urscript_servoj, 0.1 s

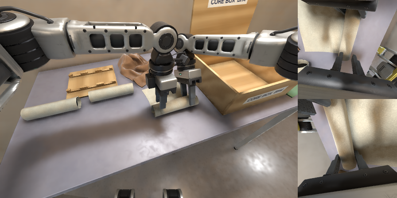R joints 91 21 -107 68 113 -104 -61, 435 -156 28, -52 -16 -84, 80 25 -54, 43. L joints 93 8 -95 87 102 -85 5, 394 -42 65, -14 -5 -99, -95 -29 15, 27. Torso joints 376. Base. Head 0 49. Camera 118 0 396, 66 0 -75, 0 -100 0
servoj([1.5808, 0.3621, -1.8630, 1.1839, 1.9650, -1.8121, -1.0669]) # right
rq_move(155) # right
servoj([1.6239, 0.1434, -1.6601, 1.5195, 1.7746, -1.4763, 0.0872]) # left
rq_move(192) # left
set_torso([0.376])
set_base([0.000, 0.000, 0.0000])
set_head([-0.0016, 0.8501])

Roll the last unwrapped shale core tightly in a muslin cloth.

servoj([1.5772, 0.3612, -1.8642, 1.1819, 1.9650, -1.8113, -1.0705]) # right
rq_move(166) # right
servoj([1.6548, 0.1346, -1.6849, 1.6240, 1.7037, -1.4498, 0.2025]) # left
rq_move(220) # left
